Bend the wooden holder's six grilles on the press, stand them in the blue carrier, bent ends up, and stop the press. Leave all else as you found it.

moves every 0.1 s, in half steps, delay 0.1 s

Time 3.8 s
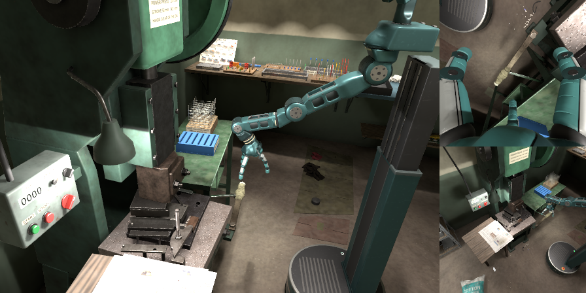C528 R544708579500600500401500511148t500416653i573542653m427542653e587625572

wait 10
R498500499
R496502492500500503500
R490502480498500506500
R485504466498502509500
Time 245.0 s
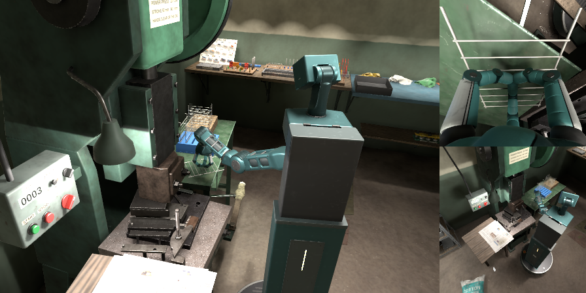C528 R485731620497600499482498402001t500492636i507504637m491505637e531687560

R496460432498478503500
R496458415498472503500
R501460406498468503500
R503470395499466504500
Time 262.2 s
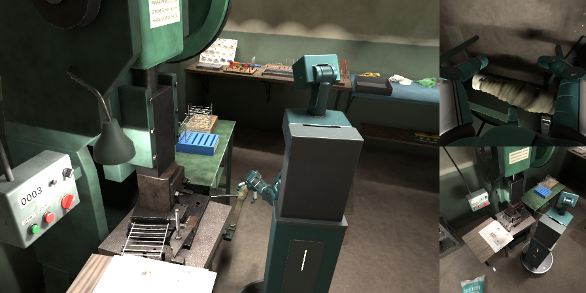C528 R549788638482593532435514425097t500443652i549529652m451528652e572720546

R501434476
R512444474m517490496
R512472481m510494498
Rm490506503
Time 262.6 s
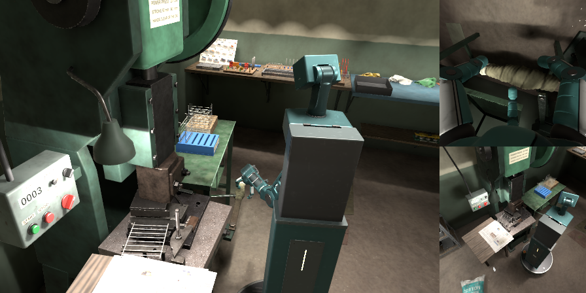C528 R547777634483593532435514425081t500443652i549529652m472516649e572722542

R499500502500498500500m479512504
Rm479512503
Rm486508500
Rm493504500
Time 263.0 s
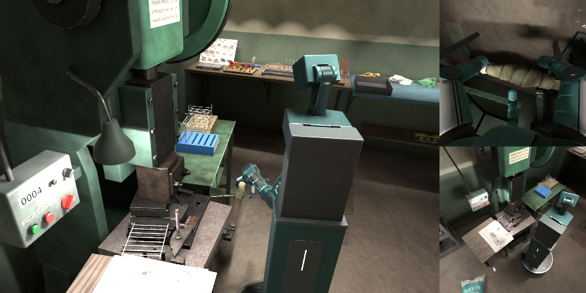C528 R547776634483593532436514424093t500442652i549529652m457525653e573722541

hold
R502500501
R502500501
R502500501
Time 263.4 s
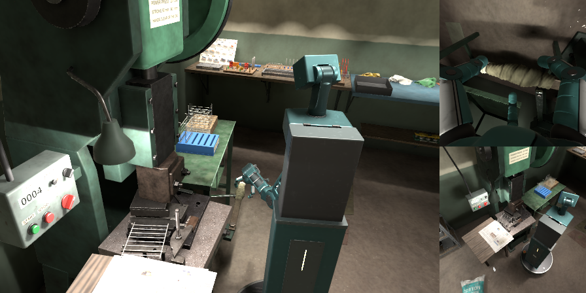C528 R547775633482593532436514424098t500442652i549529652m450529653e573722541

R502500501
hold
hold
hold
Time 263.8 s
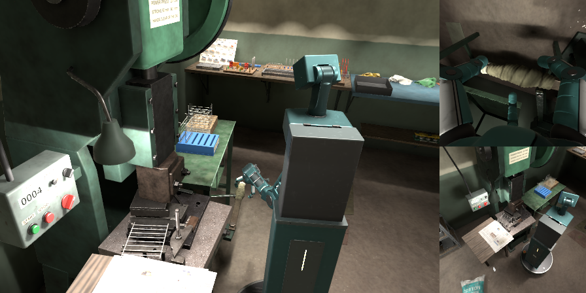C528 R548775634482593532436514424098t500442652i549529652m450529653e573722541

hold
hold
hold
hold
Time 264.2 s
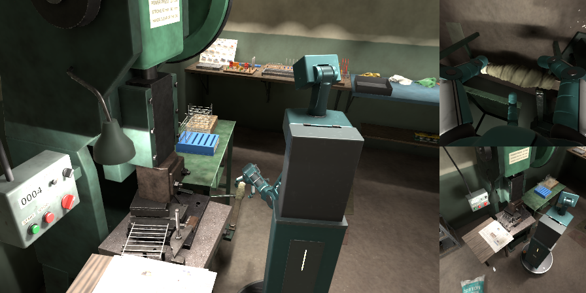C528 R548775634482593532436514424098t500442652i549529652m450529653e573722541

hold
hold
hold
R490482490501498496500t500503500i498499500m501499500
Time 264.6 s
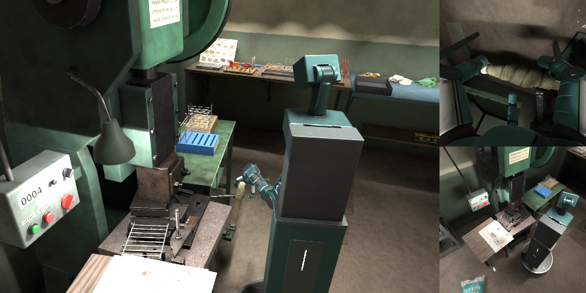C528 R548775634482593532436514424098t500442652i549529652m450529653e573722541

R476462475502494491500t500508500i493496500m506496500
R458436456501488486500t500512500i489494500m510494500
R445416439502482481500t500512498i489494498m510494499
R438406426503478480500t500511492i490494492m510494493
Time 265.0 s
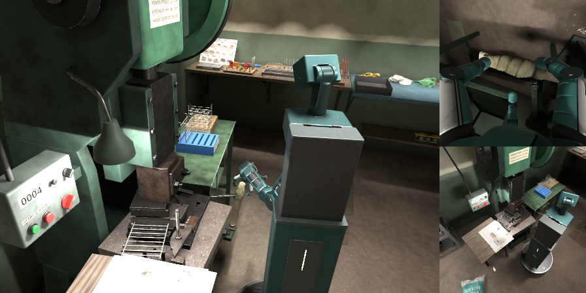C528 R543768629487594532441518422085t500450652i544525652m455526653e571723538

R437406418503478482500t500511488i490494487m510494488
R436408412504478485500t500512487i490494487m511494486
R438410409504476488500t500511492i490494492m510494490
R439412405503474490500i491495497m509495495
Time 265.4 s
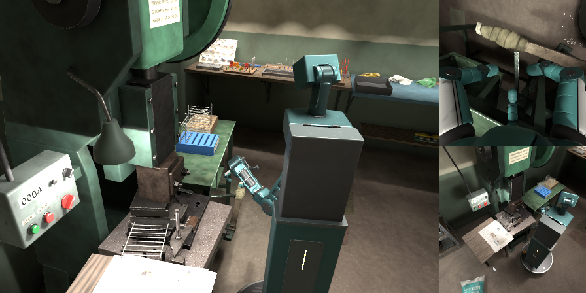C528 R529747611494594534457528414052t500466640i529517640m470517641e566724532

R440412403504474491500i491495499m508495499
R441414401506474495500t500502500i490494500m510494500
R444414398505472496500t500503500i495497500m505497500
R448416396504470498500t500505499i495497499m505497499
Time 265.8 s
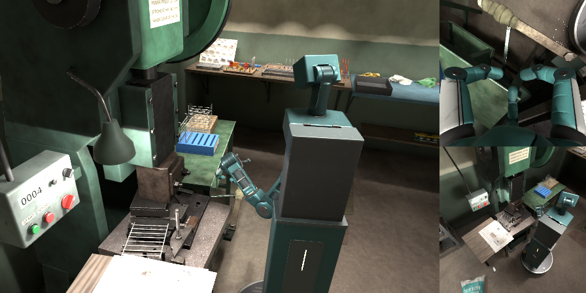C528 R516728591493593537476535409031t500473637i518511637m481511637e559723527

R450418393504470501500t500506499m503498499
R454418391505470504500i498499500
R457418390505468506500t500504500
R461422388505466506500t500504500
